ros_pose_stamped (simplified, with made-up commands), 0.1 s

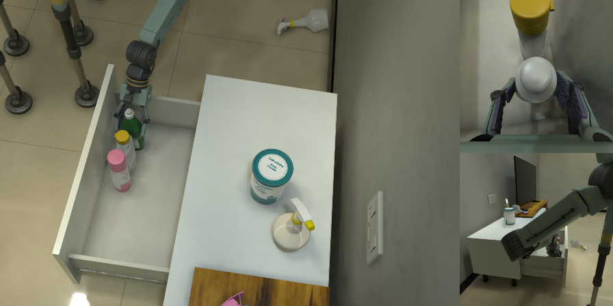R 259 -462 264, -26 -49 -83, -89 46 0, 68. Camera 276 -1373 1779, 16 45 -88, 98 -21 7
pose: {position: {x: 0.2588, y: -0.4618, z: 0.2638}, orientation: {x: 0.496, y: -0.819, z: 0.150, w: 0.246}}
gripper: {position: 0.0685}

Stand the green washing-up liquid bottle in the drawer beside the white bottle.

pose: {position: {x: 0.2588, y: -0.4618, z: 0.2633}, orientation: {x: 0.496, y: -0.820, z: 0.148, w: 0.242}}
gripper: {position: 0.0837}
